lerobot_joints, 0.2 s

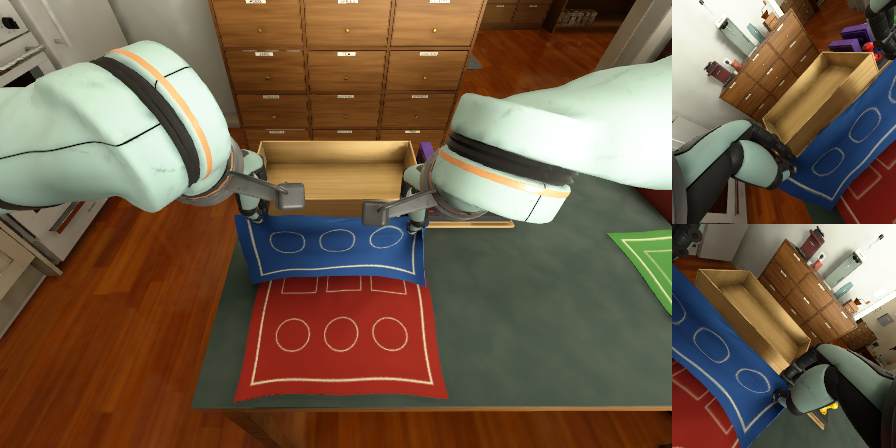R joints 140 63 -104 127 -129 81 -106, 520 -92 114, 0 0 -100, 100 0 0, 0, tips 10 37 102, 16 49 105, 2 50 105. L joints 102 59 -55 126 109 -125 128, 518 96 134, 1 0 -100, -100 -1 -1, 0, tips 14 -38 102, 19 -47 105, 2 -44 103. Torso joints 94. Base. Head 0 28. Camera 266 0 403, 67 0 -75, 0 -100 0
{"right_j1.pos": 139.6, "right_j2.pos": 63.4, "right_j3.pos": -103.9, "right_j4.pos": 126.5, "right_j5.pos": -129.2, "right_j6.pos": 81.0, "right_j7.pos": -106.0, "right_grip.pos": 0, "right_thumb_x.pos": 10.4, "right_thumb_y.pos": 36.6, "right_thumb_z.pos": 102.4, "right_index_x.pos": 15.8, "right_index_y.pos": 49.1, "right_index_z.pos": 104.7, "right_middle_x.pos": 2.0, "right_middle_y.pos": 49.8, "right_middle_z.pos": 104.9, "left_j1.pos": 102.1, "left_j2.pos": 58.8, "left_j3.pos": -55.0, "left_j4.pos": 126.0, "left_j5.pos": 109.0, "left_j6.pos": -124.7, "left_j7.pos": 128.4, "left_grip.pos": 0, "left_thumb_x.pos": 13.9, "left_thumb_y.pos": -37.7, "left_thumb_z.pos": 102.2, "left_index_x.pos": 18.7, "left_index_y.pos": -46.6, "left_index_z.pos": 104.7, "left_middle_x.pos": 2.4, "left_middle_y.pos": -44.0, "left_middle_z.pos": 103.3, "t1.pos": 94.3, "forward.pos": 0.0, "left.pos": 0.0, "turn_left.pos": 0.0, "pan.pos": 0.1, "tilt.pos": 28.0}

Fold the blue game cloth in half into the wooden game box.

{"right_j1.pos": 138.5, "right_j2.pos": 62.7, "right_j3.pos": -104.0, "right_j4.pos": 122.7, "right_j5.pos": -128.7, "right_j6.pos": 79.5, "right_j7.pos": -108.3, "right_grip.pos": 0, "right_thumb_x.pos": 17.1, "right_thumb_y.pos": 61.7, "right_thumb_z.pos": 88.0, "right_index_x.pos": 16.8, "right_index_y.pos": 30.4, "right_index_z.pos": 96.1, "right_middle_x.pos": 3.5, "right_middle_y.pos": 39.2, "right_middle_z.pos": 99.5, "left_j1.pos": 100.9, "left_j2.pos": 57.7, "left_j3.pos": -54.1, "left_j4.pos": 122.7, "left_j5.pos": 106.0, "left_j6.pos": -123.8, "left_j7.pos": 124.6, "left_grip.pos": 0, "left_thumb_x.pos": 17.2, "left_thumb_y.pos": -61.5, "left_thumb_z.pos": 87.9, "left_index_x.pos": 16.3, "left_index_y.pos": -27.1, "left_index_z.pos": 94.7, "left_middle_x.pos": 3.6, "left_middle_y.pos": -38.0, "left_middle_z.pos": 99.4, "t1.pos": 94.4, "forward.pos": -0.1, "left.pos": 0.0, "turn_left.pos": 0.0, "pan.pos": 0.1, "tilt.pos": 28.0}
